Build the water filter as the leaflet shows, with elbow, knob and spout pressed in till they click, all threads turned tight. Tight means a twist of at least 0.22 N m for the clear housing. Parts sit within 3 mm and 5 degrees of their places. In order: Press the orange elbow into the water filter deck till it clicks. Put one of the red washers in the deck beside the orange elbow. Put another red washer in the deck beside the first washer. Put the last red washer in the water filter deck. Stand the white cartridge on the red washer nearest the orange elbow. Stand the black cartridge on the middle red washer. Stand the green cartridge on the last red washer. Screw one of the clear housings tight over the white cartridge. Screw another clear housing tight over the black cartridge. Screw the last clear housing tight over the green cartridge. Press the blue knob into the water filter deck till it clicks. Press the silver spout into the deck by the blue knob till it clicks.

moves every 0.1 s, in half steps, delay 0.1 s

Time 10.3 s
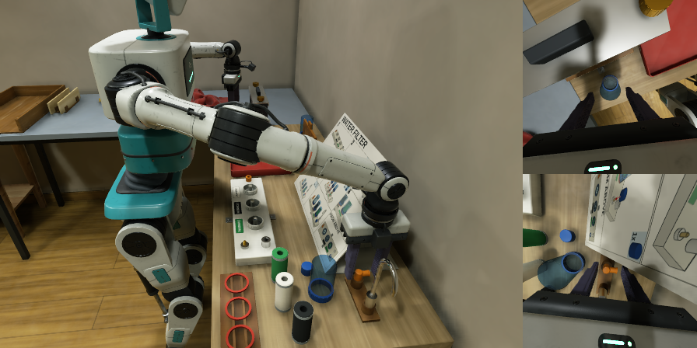C531 R562652386499600504599500511054e494555371 L473632594500600500485500401076e401570614

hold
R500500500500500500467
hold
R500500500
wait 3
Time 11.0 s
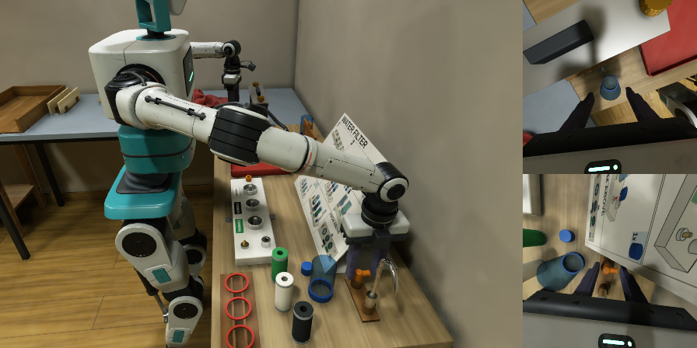C531 R562652386499600504599500511037e494555371 L473632594500600500485500401076e401570614

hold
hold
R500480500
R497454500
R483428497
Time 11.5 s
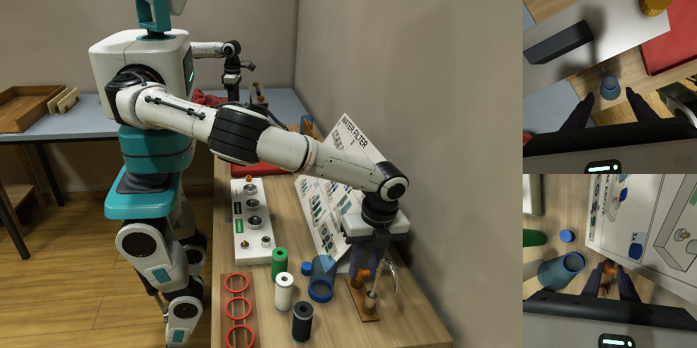C531 R562649386499600504599500511033e493553370 L473632594500600500485500401076e401570614

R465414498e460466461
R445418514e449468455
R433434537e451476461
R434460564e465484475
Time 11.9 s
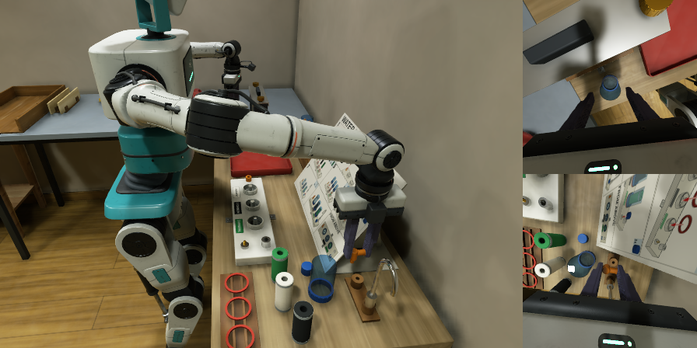C531 R552632388500600504599499511032e482546360 L473632594500600500485500401076e401570614

R439482584e487488493
R444498592e500488503
R448506596
R448510596
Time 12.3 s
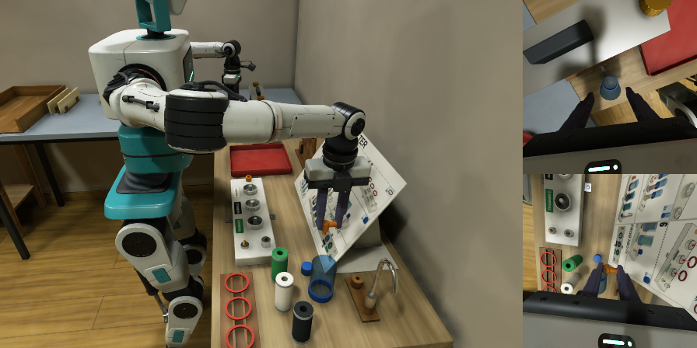C531 R541628404500600504599500511032e480544359 L473632594500600500485500401076e401570614

R450512598
R450514598
R448514596e537488539
R447514595e539486543
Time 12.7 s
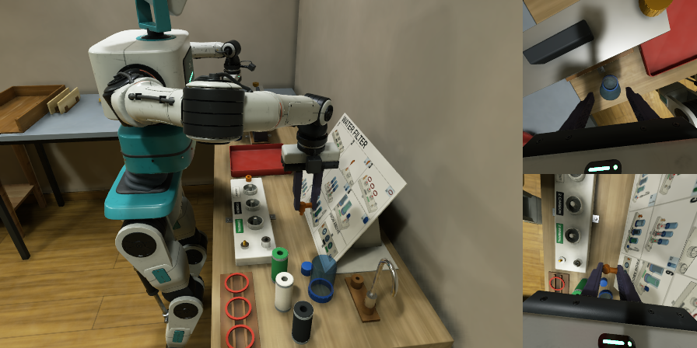C531 R530631425500600504599500511032e486542365 L473632594500600500485500401076e401570614

R448514594e543490553
R448514594e544492560
R447514595
R448514596
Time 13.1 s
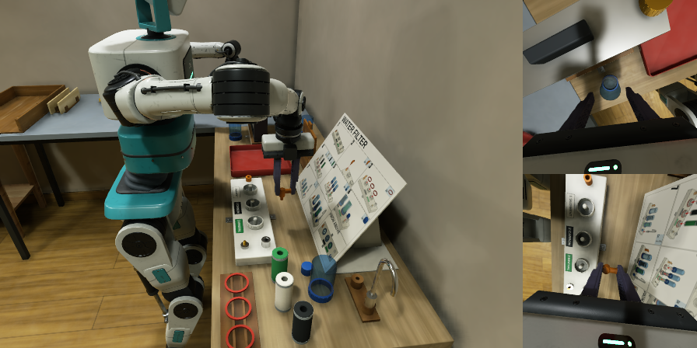C531 R518634446499600504599500511032e496540377 L473632594500600500485500401076e401570614

R453514595
R451516597
R451516597e533504598
R453516595e526504602
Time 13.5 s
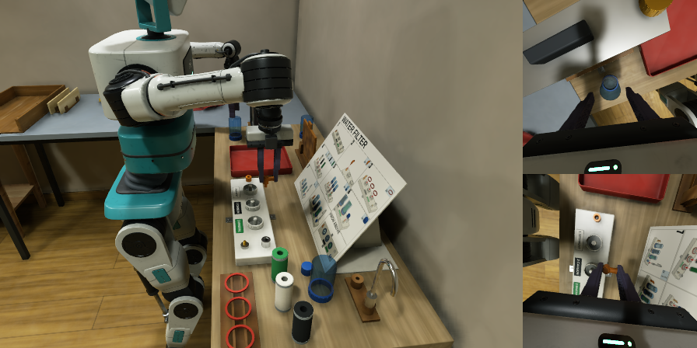C531 R507637468499600504599500511032e506540396 L473632594500600500485500401076e401570614

R454516594
R457518583
R463518566
R478516538
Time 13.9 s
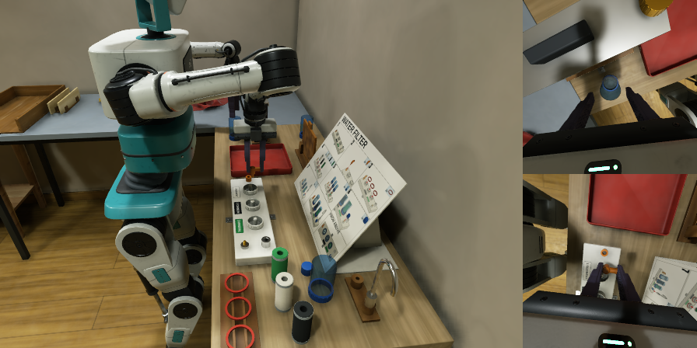C531 R496641488499600504599500511032e511542418 L473632594500600500485500401076e401570614

R494512511
hold
hold
hold
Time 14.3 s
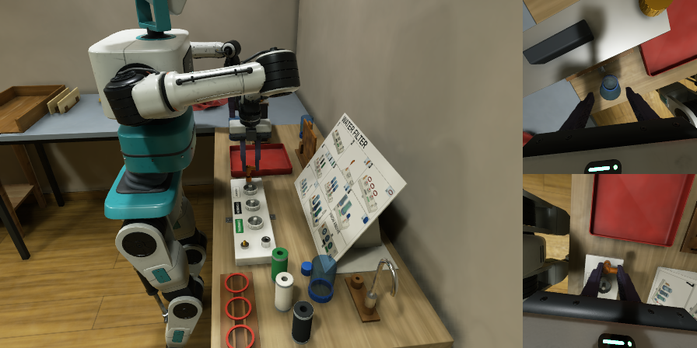C531 R494644493499600505599500511032e511545424 L473632594500600500485500401076e401570614

hold
R501502499
R501506499
R501510499
R500512500
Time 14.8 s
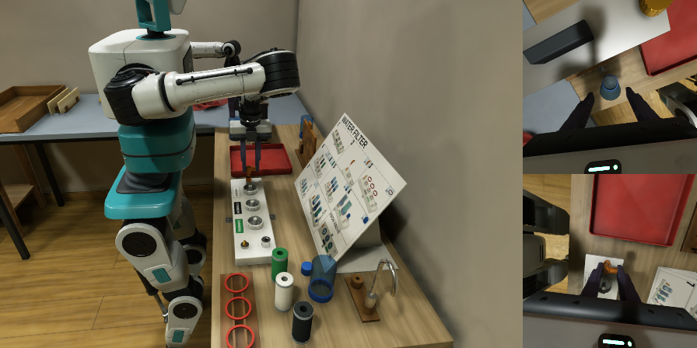C531 R494644493499600504599500511032e511545424 L473632594500600500485500401076e401570614

R500510500499500499500
R501514499
R500518497
R500514497
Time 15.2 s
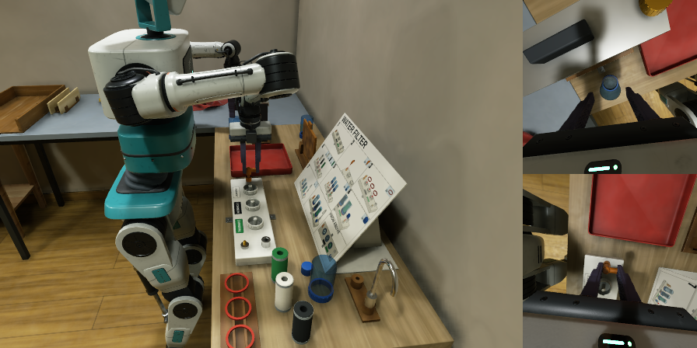C531 R494646493500600504599500511032e511546424 L473632594501600500485500401076e401570614

R500512497
R500512497
R500516497
R500520497
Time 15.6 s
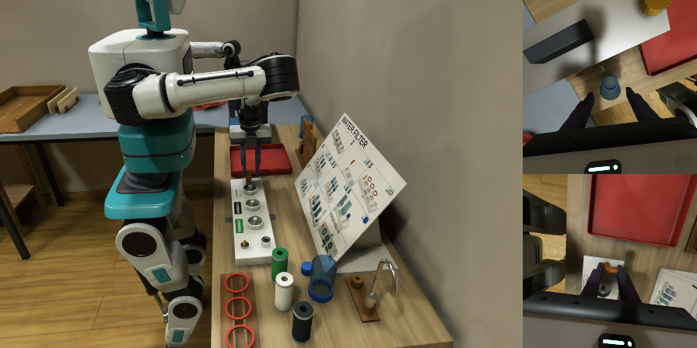C531 R494648493500600504599500511032e511547425 L473632594501600500485500401076e401570614

R500526497
R500530497
R501500501500500500500
R501500499
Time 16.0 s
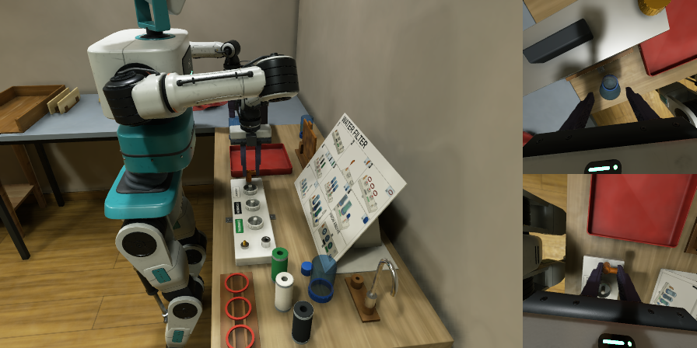C531 R494648493500600504599500511032e511548425 L473632594500600500485500401076e401570614

hold
hold
hold
hold
R500498497
